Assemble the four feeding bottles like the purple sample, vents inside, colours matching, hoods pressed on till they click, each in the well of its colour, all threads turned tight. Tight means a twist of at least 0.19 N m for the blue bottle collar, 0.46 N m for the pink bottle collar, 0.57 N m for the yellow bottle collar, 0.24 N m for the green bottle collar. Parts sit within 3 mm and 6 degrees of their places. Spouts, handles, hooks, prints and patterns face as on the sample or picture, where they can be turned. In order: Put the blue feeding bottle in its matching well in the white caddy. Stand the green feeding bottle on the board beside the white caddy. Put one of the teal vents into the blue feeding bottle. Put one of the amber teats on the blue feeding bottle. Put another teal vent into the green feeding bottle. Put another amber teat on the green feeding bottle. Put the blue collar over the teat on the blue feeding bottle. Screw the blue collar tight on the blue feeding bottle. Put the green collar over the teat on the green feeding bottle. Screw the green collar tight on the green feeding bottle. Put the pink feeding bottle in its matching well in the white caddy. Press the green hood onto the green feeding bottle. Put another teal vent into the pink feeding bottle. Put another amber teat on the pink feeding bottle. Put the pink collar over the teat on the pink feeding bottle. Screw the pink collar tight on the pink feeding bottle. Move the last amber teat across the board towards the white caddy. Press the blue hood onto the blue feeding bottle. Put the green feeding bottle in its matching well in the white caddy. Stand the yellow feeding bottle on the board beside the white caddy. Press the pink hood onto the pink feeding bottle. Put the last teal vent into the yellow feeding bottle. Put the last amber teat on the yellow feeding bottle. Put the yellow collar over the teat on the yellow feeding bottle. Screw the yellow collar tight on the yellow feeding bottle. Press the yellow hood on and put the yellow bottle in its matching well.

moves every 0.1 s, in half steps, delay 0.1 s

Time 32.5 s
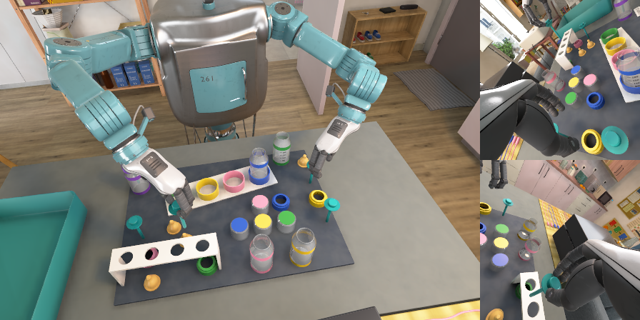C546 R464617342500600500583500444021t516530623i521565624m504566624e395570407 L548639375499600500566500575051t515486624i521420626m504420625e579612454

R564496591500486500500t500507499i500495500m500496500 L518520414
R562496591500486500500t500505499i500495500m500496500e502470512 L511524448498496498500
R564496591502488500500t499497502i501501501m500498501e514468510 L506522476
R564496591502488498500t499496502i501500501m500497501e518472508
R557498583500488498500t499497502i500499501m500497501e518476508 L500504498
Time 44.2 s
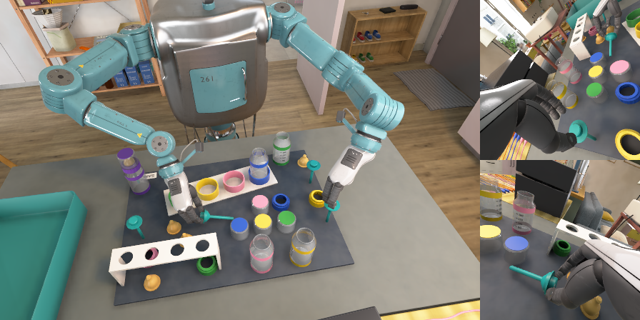C546 R463663361534594499505497400009t515530624i515563626m506544571e382589408 L552643359500600500564500577037t515479624i521427625m504427625e569609446

R502438502478474516500e494458508
R502438502478474516500e490460510
R504440504478474516500e492462510
R504442504478472516500e492460512
R506444508478472516500
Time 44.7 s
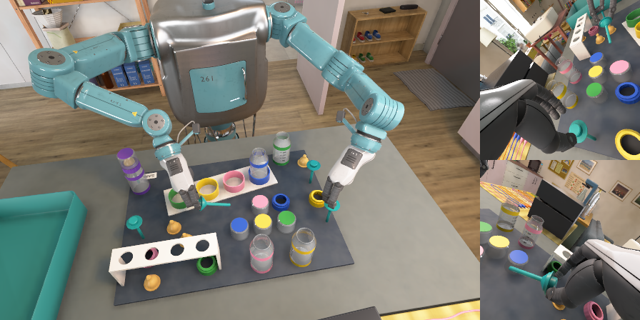C546 R464647361521597487529481406009t515530624i516563626m506544569e380578410 L552644359500600500564500577037t515479624i521427625m504427625e569609446

R512448514478474516500
R518456518478474516500
R522460522478474516500
R526464528476472516500
R531470531476472516500e516470504
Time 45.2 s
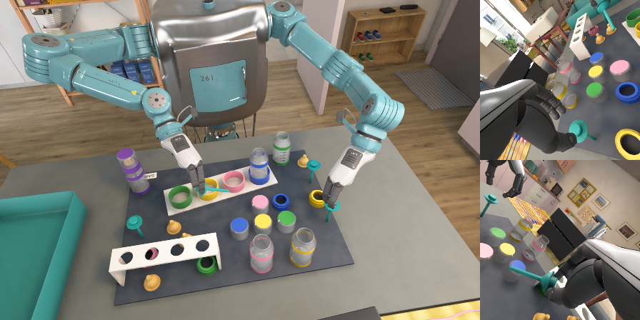C546 R467635365511595471554470421009t515530624i516563626m506544569e381571412 L552644359500600500564500577037t515479624i521427625m504427625e569609446

R533474535478474516500
R537478537478474516500
R539478541478474516500
R541482543478472516500
R541482543478472516500
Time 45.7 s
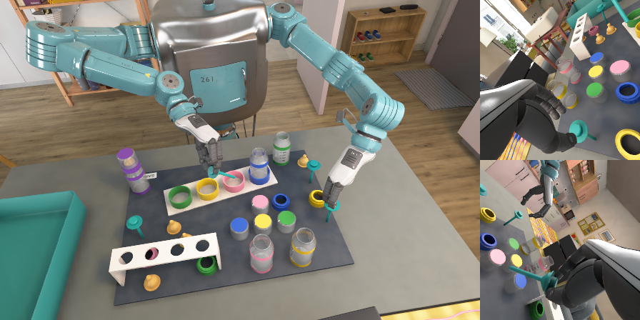C546 R476629374506589455576467444009t515530624i516563626m506544569e388564412 L552643359500600500563500577037t515479624i521427625m504427625e569609446

R543482543478474514500e540472501
R541484543478474514500
R541484543478474516500
R541484543478472516500
R541482543478472516500
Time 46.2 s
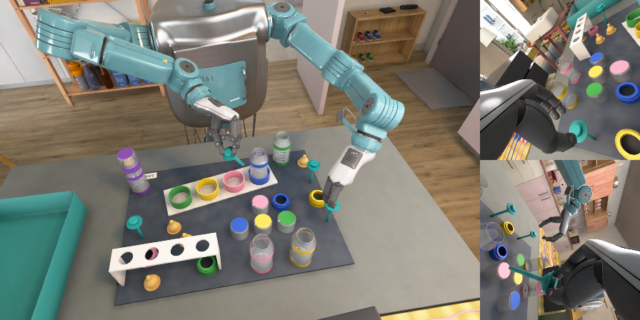C546 R488624384506579439591471471009t515530624i516563626m506544569e399558412 L552643359500600500564500577037t515479624i521427625m504427625e569609446

R541482543478474516500e548466515
R539486543478474516500e548466517
R539486541476472516500
R537488539476472516500
R535492537478474516500t501504499i500496499m500500499
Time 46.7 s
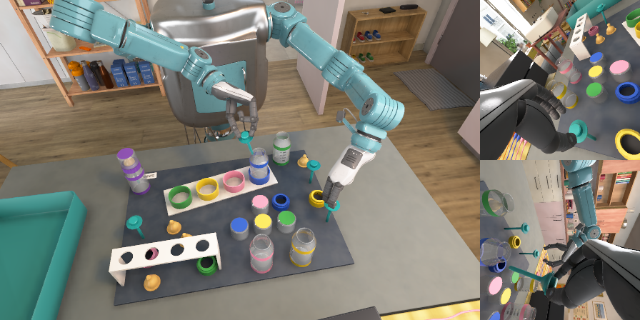C546 R498619395512566426598482500009t515530624i516563626m506544569e411550416 L552643359500600500564500577037t515479624i521427625m504427625e569609446

R533498535478474516500
R529504530478474514500
R518510522482478512500e518504498
R510514512488484508500e508514490
R504512506494490506500e502514490
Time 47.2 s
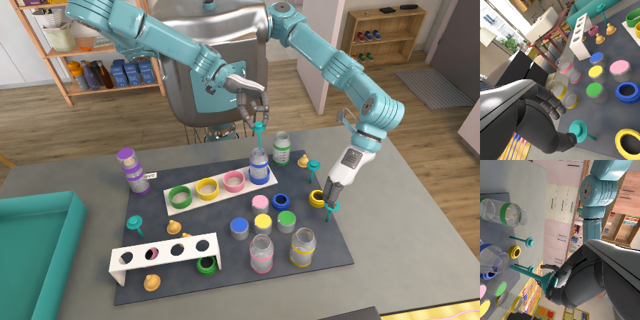C546 R506619402520554419597498523009t515529624i515563626m507544568e417549417 L552643359500600500564500577037t515479624i521427625m504427625e569609446

hold
hold
R500500500
hold
R500504500
R500518500
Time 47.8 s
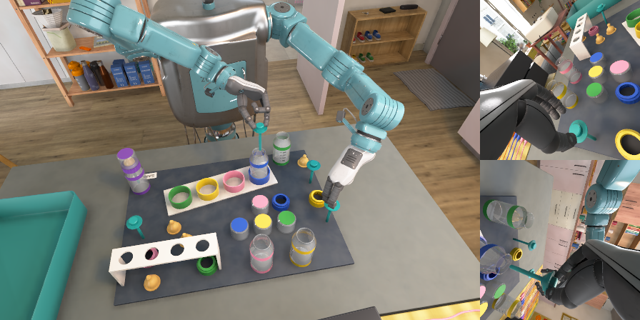C546 R506620403522553418597500526009t515529624i515563626m507544568e417550416 L552643359500600500563500577037t515479624i521427625m504427625e569609446

R498536500e506540474
R496560500502500502500e507566460
R496578498504500502500e511580458
R498580500e509586460
R498570500e507580468 Le500502500
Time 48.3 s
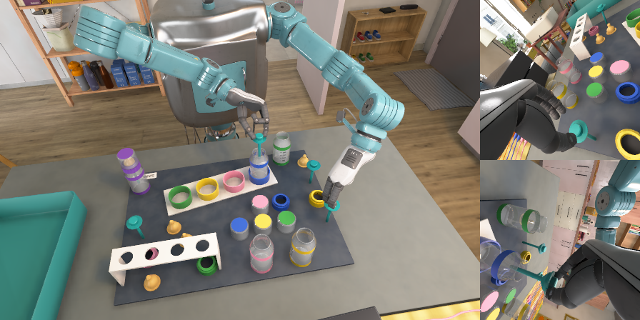C546 R506634402521555419597500526009t515529624i515563626m507544568e419566407 L552643359500600500563500577037t515479624i521427625m504427625e569609446

R498548500e506554482
R500530500e508532492
R500516502
hold
hold
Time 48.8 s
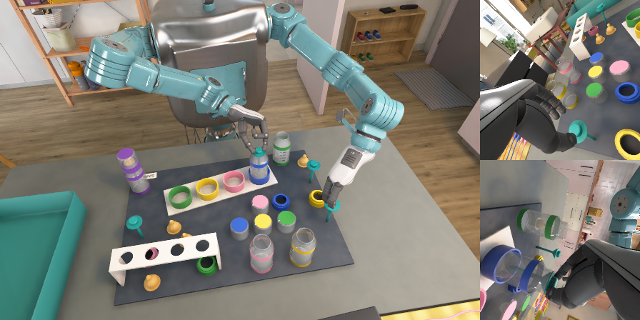C546 R505644403521555419597500526009t515529624i515563626m507544568e420574404 L552644359500600500563500577037t515479624i521427625m504427625e569610446

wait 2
Rt500502499i500498499
Rt501500500i500500501
Rt500499500i500501500
Rt500498500i500502500
Rt500498500i500502499
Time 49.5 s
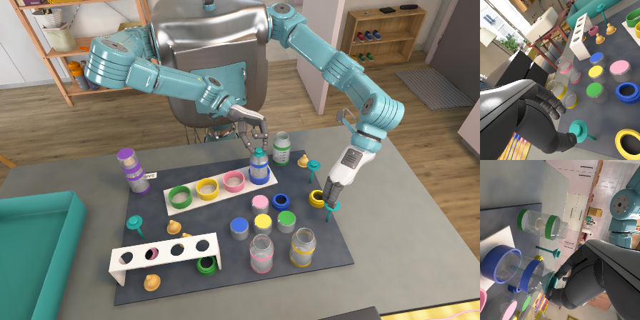C546 R505644403521555419597500526010t515528624i515564626m507544568e420574404 L552643359500600500563500577037t515479624i521427625m504427625e569610446

Rt500497500i500503500
Rt500492500i500509500m500500502
Rt500489500i500511500
Rt500492500i500510500m500500502
Rt500497500i500504500m500500502
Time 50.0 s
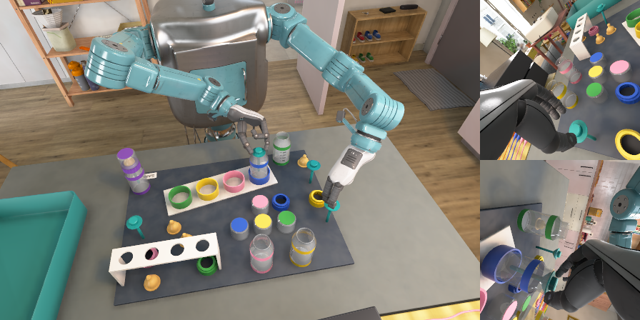C546 R505644403521555419597500526024t515519624i515573626m507544570e420574404 L552643359500600500564500577037t515479624i521427625m504427625e569610446

Rm500500504
hold
R500492504
R498480510
R494460518502502500500
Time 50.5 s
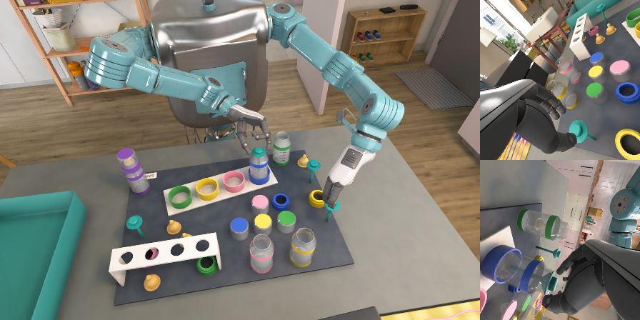C546 R505643403521555419597500526027t515518624i515576626m507544574e420573405 L552643359500600500563500577037t515479624i521427625m504427625e569610446

R492444522506506500500
R494448520506508500500
R498474510504504500500
R500494502
hold
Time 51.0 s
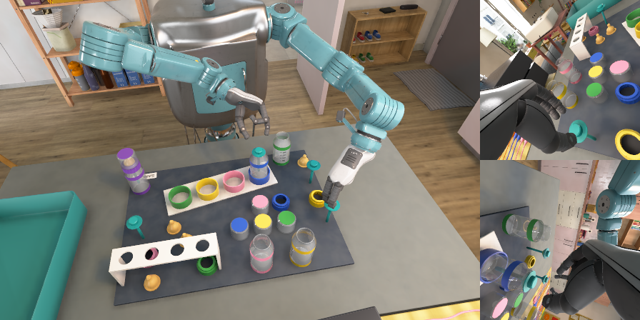C546 R504633408519558421597499522027t515518624i515576626m507544574e419566407 L552643359500600500563500577037t515479624i521427625m504427625e569610446

hold
hold
Rt500497501i500504501m499499505
Rt500488501i502514501m499505523
Rt500477500i504523500m498528544
Rt500474498i506524498m497552544
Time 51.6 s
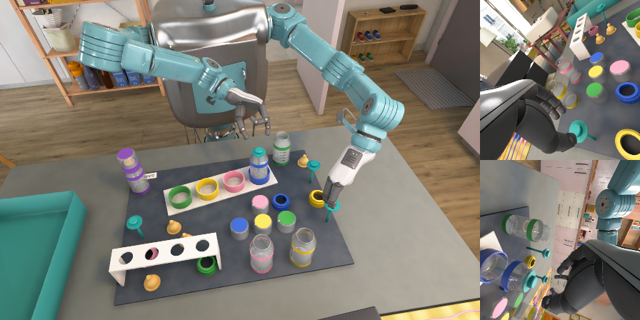C546 R504633407519558421597499522038t515512625i516584627m507544588e419566407 L552643359500600500563500577037t515479624i521427625m504427625e569610446

Rt500480497i504517497m498551528
Rm501536508
Rm501519501
Rm501510500
hold
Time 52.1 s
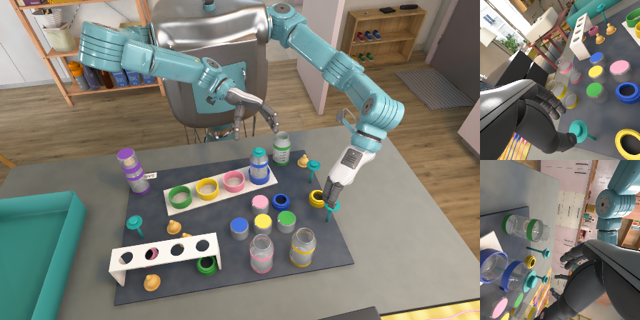C546 R504633407519558421597499522096t515488623i521605624m504603625e419566407 L552643359500600500563500577037t515479624i521427625m504427625e569610446

hold
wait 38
R496502494504504498500t500509502i500493501m500497500
R492504486510510498500t500514502i500487501m500492500
R484506476516516496500t500517501i500485501m500488500e478500496
R477508468522522494500t500513500i500487500m500488500
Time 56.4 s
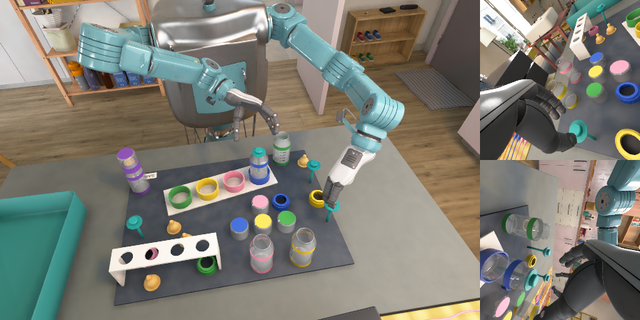C546 R503634405516561423598497518086t515497625i521596625m504601625e416566407 L552643359500600500563500577037t515479624i521427625m504427625e569609446

R471510460526526494500t500511500i500487500m500488500
R471512458528526494500t500512500i500488500m500488500
R471510458528526492500t500508500i501489500m500488500
R471510458528526492500t500505500i501495500m500488500
R471512458526526494500t500503500i500497500m500495500
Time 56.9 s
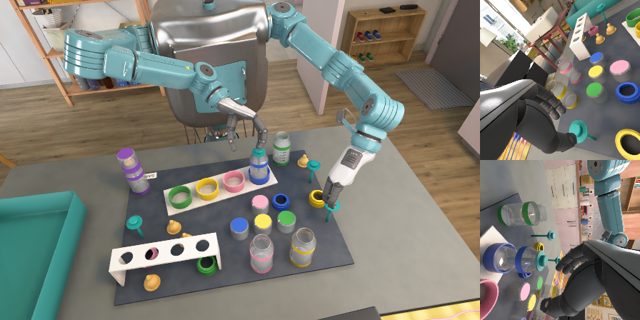C546 R495637396505577437599489493050t515514624i521577625m504582625e405570406 L552644359500600500564500577037t515479624i521427625m504427625e569609446

R471512458526526494500t500503500m500495500
R471512458528526494500t500503500e466506503
R471510458528526492500i500497500e468502505
R469510459528528492500i500499500
R469512457526528494500t500503500i500498500m500499500
